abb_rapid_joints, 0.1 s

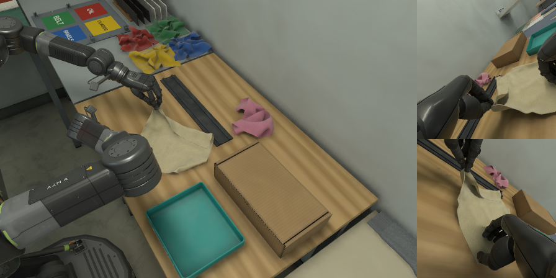R joints 103 9 -113 113 55 -88 125, 427 6 17, 4 -1 -100, 96 -26 4, 32, tips 15 24 124, 21 70 125, 4 70 125, -13 71 121, -28 73 109. L joints 94 53 -102 100 96 -16 -9, 563 125 85, 28 -32 -90, -58 69 -43, 0, tips 13 -48 123, 22 -51 126, 5 -52 127, -13 -47 122, -27 -49 109. Torso joints 257. Base. Camera 278 -651 841, 36 55 -76, 84 -55 0
T_ROB_R: MoveAbsJ [102.8,9.0,-112.8,113.3,55.3,-88.4,125.4], vmax, fine, tool0;
T_ROB_R: g_MoveTo 31.5;
T_ROB_R: Set_thumb [14.7,23.6,124.4];
T_ROB_R: Set_index [21.2,70.0,125.3];
T_ROB_R: Set_middle [3.9,70.4,125.5];
T_ROB_R: Set_ring [-12.7,70.7,121.5];
T_ROB_R: Set_little [-27.9,73.2,109.1];
T_ROB_L: MoveAbsJ [94.4,53.1,-102.3,100.3,95.5,-16.1,-8.6], vmax, fine, tool0;
T_ROB_L: g_MoveTo 0.0;
T_ROB_L: Set_thumb [12.8,-47.9,122.8];
T_ROB_L: Set_index [21.8,-51.4,126.0];
T_ROB_L: Set_middle [5.0,-52.2,127.0];
T_ROB_L: Set_ring [-12.6,-47.0,121.8];
T_ROB_L: Set_little [-27.2,-48.6,109.2];
Set_torso [256.9];
Set_base [0.0,0.0,0.0];

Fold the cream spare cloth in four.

T_ROB_R: MoveAbsJ [102.4,9.0,-113.1,113.2,54.9,-88.2,125.6], vmax, fine, tool0;
T_ROB_R: g_MoveTo 32.5;
T_ROB_R: Set_thumb [14.8,23.4,124.4];
T_ROB_R: Set_middle [3.9,70.5,125.5];
T_ROB_R: Set_ring [-12.7,70.5,121.4];
T_ROB_R: Set_little [-27.9,73.4,109.1];
T_ROB_L: MoveAbsJ [94.4,53.0,-102.3,100.2,95.6,-16.0,-8.7], vmax, fine, tool0;
T_ROB_L: Set_thumb [18.8,-74.3,107.9];
T_ROB_L: Set_index [18.8,-30.7,116.4];
T_ROB_L: Set_middle [4.7,-40.5,120.6];
T_ROB_L: Set_little [-27.3,-48.6,109.2];
Set_base [0.0,0.1,0.0];
